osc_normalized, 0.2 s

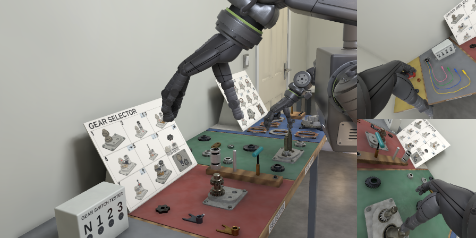R 218 -446 127, -1 2 -100, 97 24 0, 80, tips 13 -7 104, 20 86 105, 5 85 106, -8 34 56, -18 32 50. L 345 451 396, 0 0 -100, -100 0 0, 81, tips 13 10 103, 18 -89 104, 3 -90 105, -11 -90 102, -24 -88 86. Base. Camera 250 941 514, 26 -93 -24, -97 -25 -6

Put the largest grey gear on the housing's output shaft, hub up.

[0.209, -0.150, -0.151, 0.043, 0.005, -0.134, -0.98, 0.000, 0.000, 0.000, 0.000, 0.000, 0.000, 0.000, 0.000, 0.000, 0.000, 0.000, 0.000, 0.000, 0.000, 0.000, 0.002, -0.004, 0.001, 0.000, 0.000, 0.000, -1.00, 0.000, 0.000, 0.000, 0.000, 0.000, 0.000, 0.000, 0.000, 0.000, 0.000, 0.000, 0.000, 0.000, 0.000, 0.000, 0.000, 0.000, 0.000]
